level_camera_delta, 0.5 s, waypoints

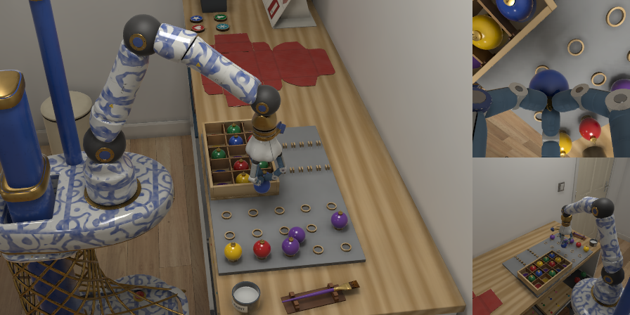R 69 1061 1223, 0 100 0, 47 0 -88, 6, tips 0 -13 132, 9 5 133, -9 5 133. Base. Camera 1191, 0 63 78, 100 0 0

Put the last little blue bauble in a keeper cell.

R386509646500500501494t500505497i493496495m507496495 B500500500
